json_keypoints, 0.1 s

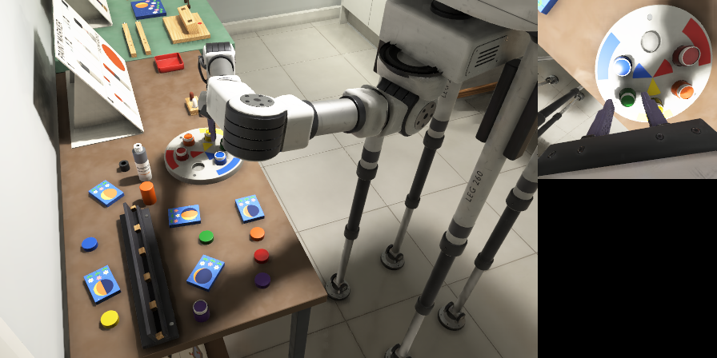R 480 -333 815, 0 0 -100, 79 -61 1, 48. Base. Camera 870 481 1534, -39 -60 -70, -84 54 1
{"arm": {"points": [479.9, -332.5, 935.3, 453.7, -312.1, 815.2, 507.2, -353.5, 815.5]}, "base": [0.0, 0.0, 0.000]}

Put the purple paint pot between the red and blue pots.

{"arm": {"points": [497.7, -307.1, 970.3, 471.5, -286.3, 850.3, 524.6, -328.1, 850.4]}, "base": [-0.2, 0.1, 0.000]}
